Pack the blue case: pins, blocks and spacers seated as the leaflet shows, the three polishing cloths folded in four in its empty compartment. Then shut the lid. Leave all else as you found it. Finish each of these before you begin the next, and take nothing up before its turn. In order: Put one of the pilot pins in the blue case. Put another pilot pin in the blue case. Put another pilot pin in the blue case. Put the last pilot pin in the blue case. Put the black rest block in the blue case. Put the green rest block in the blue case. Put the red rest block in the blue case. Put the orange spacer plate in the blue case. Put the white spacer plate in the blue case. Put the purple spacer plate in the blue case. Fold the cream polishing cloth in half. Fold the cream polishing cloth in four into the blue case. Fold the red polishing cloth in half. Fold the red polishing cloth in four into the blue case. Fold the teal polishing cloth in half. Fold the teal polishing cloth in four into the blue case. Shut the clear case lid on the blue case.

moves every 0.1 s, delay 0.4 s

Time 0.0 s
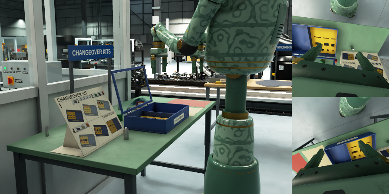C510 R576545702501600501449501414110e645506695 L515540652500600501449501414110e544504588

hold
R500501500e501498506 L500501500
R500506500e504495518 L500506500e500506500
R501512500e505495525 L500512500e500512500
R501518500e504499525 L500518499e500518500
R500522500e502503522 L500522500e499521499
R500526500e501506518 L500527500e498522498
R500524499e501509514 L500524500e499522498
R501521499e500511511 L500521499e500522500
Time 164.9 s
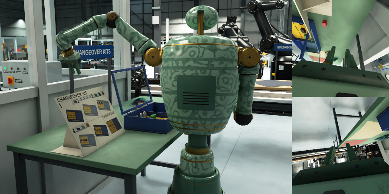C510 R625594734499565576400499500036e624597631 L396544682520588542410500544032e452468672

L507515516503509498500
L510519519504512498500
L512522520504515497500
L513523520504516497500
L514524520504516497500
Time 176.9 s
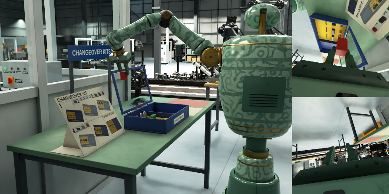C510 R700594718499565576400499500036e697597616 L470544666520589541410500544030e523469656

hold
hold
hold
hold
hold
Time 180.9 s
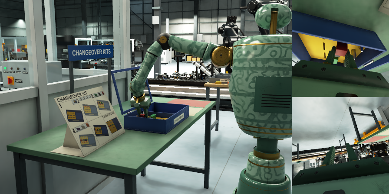C510 R710594715499565576400499500036e710597613 L494610682517591538409500541030e523498662

L502501499
L502503500500501499500
L501504500
L500505500500500500500
L500504500
L501503500
L501502499
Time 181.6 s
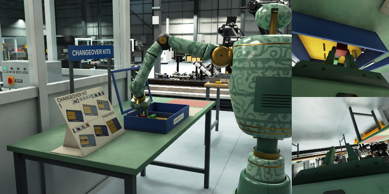C510 R710594715499565576400499500036e710597613 L494611682518591538409500542030e522499661

L500503499
L500503500
L500499500
hold
hold
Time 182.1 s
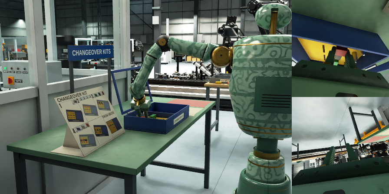C510 R710594715499565576400499500036e710597613 L495613682518591538409500542030e522501661

hold
hold
hold
hold
L500499500
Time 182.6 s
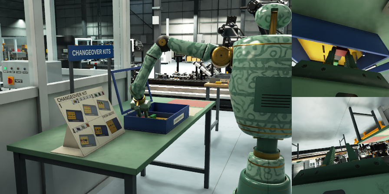C510 R710594715499565576400499500036e710597613 L494614682518591538409500542030e522501661

L500498501500501500500
L500499501
hold
L500501500
L500502500
L500503499
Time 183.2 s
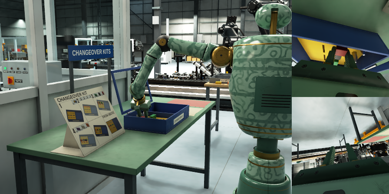C510 R710594715499565576400499500036e710597613 L494613682518591538409500542030e522501661

L500504499
L501505499
L501505500
L500505500
L500505500
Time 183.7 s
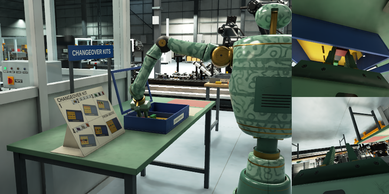C510 R710594715499565576400499500036e710597613 L494614682518591538409500542030e522502661

L500505499
L500504499
L500503500
L500502500
hold
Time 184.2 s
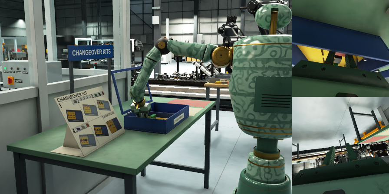C510 R710594715499565576400499500036e710597613 L494618682518591538409500542030e521505661

hold
L500501500500500500510
L500501500500500500508
hold
hold
hold
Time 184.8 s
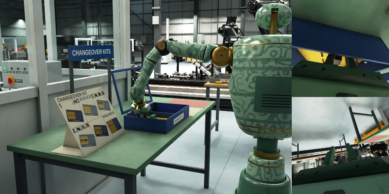C510 R711594715499565576400499500036e710597613 L494619682518591538409500542030e521506661

hold
L501494500
L501488500
L501482499
L500477499
L501470500
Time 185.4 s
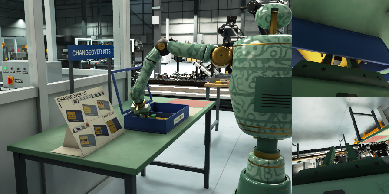C510 R710594715499565576400499500036e710597613 L494619682518591538409500542038e521506661

L502465500
L503463499
L506464499500501499500
L515470498500503499500
L525476496500505500500
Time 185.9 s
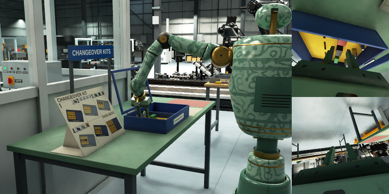C510 R710594715499565576400499500036e710597613 L495607682518591538409500542038e523497662

L531483495500507500500
L534488494500508499500
L532493495500508499500
L527496495500507499500
L520497496500505499500
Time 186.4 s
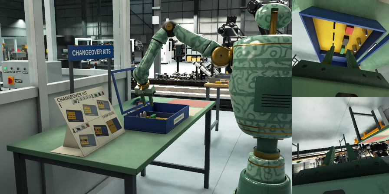C510 R710594715499565576400499500036e710597613 L503591681519591537412500547038e530481663

L514498498500504500500
L508499499
hold
hold
hold
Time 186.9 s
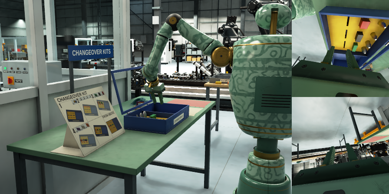C510 R711594715499565576400499500036e710597613 L516588679524591535418500557038e535473661

hold
R500499500
R500496500e498496500 L500496500e499497499
R500489500e497490500 L500490500e498490495
R500482499e497483499 L499483499e498483492
R500477499e496479500 L500477499e498478492
R500473499e495477502 L500473500e500474492
R501473500e495477502 L500474500e500475493
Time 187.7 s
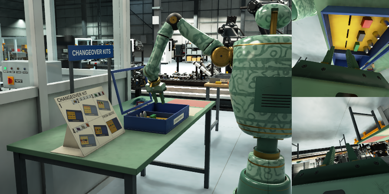C510 R710593715499565576400499500036e709597613 L518587679525591534418500558038e536472660

R501475500e497478501 L500476500e499477494
R500478500e498478499 L500478499e499478494
R500479500e498478498 L501478499e498479495
R500478500e498478499 L501478500e498478495
R500479500e499478499 L500479500e498479495
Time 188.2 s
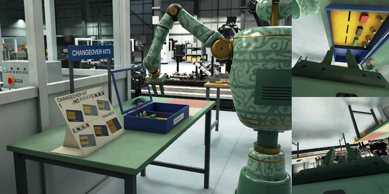C510 R711581715499565576400499500036e707586614 L518575679525591534418500558038e536460656

R500479500e499479498 L500479500e498479496
R500479499e498478499 L500478500e499479496
R500479500e498479499 L500478500e499479495
R500480500e498479499 L500480500e498480495
R500484500e500479496 L500484500e495483495
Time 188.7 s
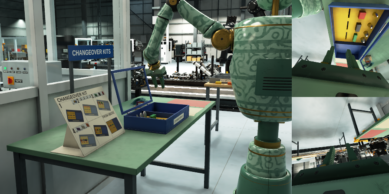C510 R711569715499565576400499500036e706574614 L518563678525591534418500558038e535448653

R500491500e500485495 L500491500e495489496
hold
R501500499
hold
hold
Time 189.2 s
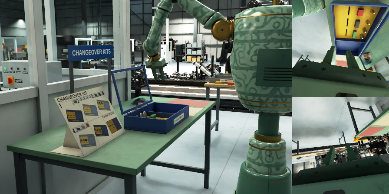C510 R710559715499565576400499500036e705562613 L518553679525591534418500558038e534437651

R500499500
L501500500
L503505502
L508515505500502500500
L515526509501504500500
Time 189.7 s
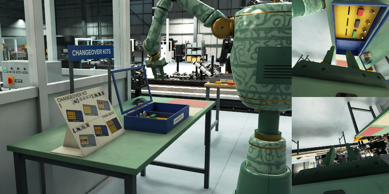C510 R711558715499565576400499500036e706560612 L518552679525591534418500558038e533436650

L523535513501505500500
L533543518501506500500
L543547521501508500500
L553548524501508500500
L562545525501509499500
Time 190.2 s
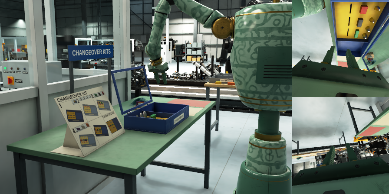C510 R711558715499565576400499500036e706560612 L522560682526590534421500561038e530441651

L570539526501509499500
L575531525501510499500
L578521525501510499500
L576512522501510499500
L572503519501510498500
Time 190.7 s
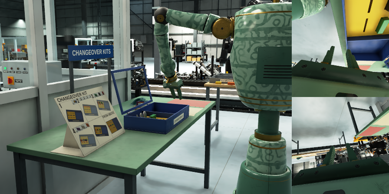C510 R710558715499565576400499500036e705560612 L550585694532589531431500572038e519465653

L566497514501510498500
L557492511501510499500
L547490509501508499500
L535491506501506499500e513526506
L523493503501504499500e509518503
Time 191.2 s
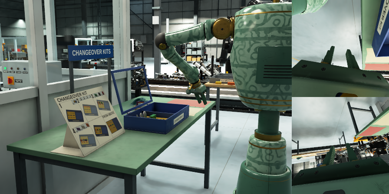C510 R711558715499565576400499500036e705560612 L586593705540588526444500583038e520498657

L511496501500503499500e505509501
L504498501e502502501
hold
hold
hold
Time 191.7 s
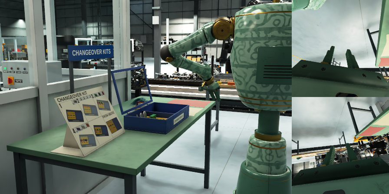C510 R711558715499565576400499500036e705561612 L610589709545587522456500590038e527514661

hold
hold
Re508501500
Re519501500
Re524501500
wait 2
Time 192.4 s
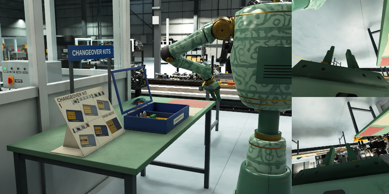C510 R711558715499565576400499500036e706560612 L610589710545587521457500590038e528515662

hold
hold
R500500499 B501499503
B503498508
R500500500 B505497513
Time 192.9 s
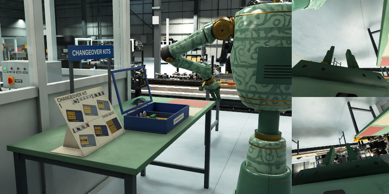C510 R711558715500565576400499500036e713561612 L610589710545587521457500590038e528515662

B506496519
B508495524
B511494529
B513493534
B514492540
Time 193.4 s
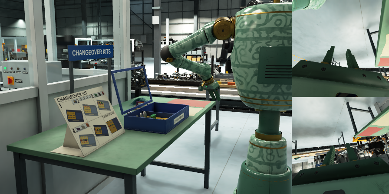C510 R709558718497565576400499497036e714561614 L608589710545587523454500589038e528515660

B516490545
B517489549
B519489553
B521488557
B522487561
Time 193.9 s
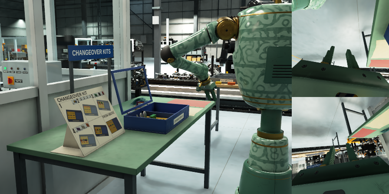C510 R700558730488565575401499485036e717561627 L601589709541587528443500583038e528515650

L500500500 B524487565
B525486569
B526485573
B527485575
B529485577
